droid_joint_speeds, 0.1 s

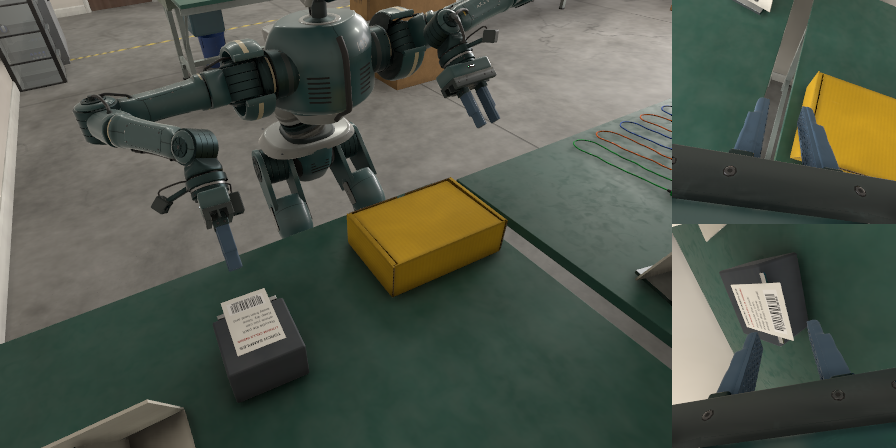R joints 113 90 -108 118 -114 59 -49, 488 -424 919, 70 -6 -71, -71 7 -70, 46. L joints 128 44 -107 129 70 -78 92, 465 146 1011, 74 2 -67, 6 -100 3, 30. Torso joints 265. Base. Camera 1053 -516 1441, -69 35 -64, 49 87 -5

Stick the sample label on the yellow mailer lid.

[-0.21, -0.26, -0.11, -0.34, -0.10, -0.32, 0.06, 0.60, 0.00, 0.00, 0.00, 0.00, 0.00, 0.00, 0.00, 0.73, 0.000, 0.000, 0.000, 0.00]
